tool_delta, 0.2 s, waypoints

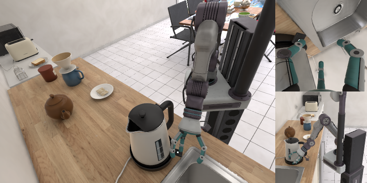R 88 514 255, -30 70 -65, 3 -67 -74, 83, tips 0 -48 123, 42 24 123, -42 24 123. Camera 597, -9 64 76, 99 14 0

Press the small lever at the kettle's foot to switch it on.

R503517466500500502501t500500500i500500500m500500500
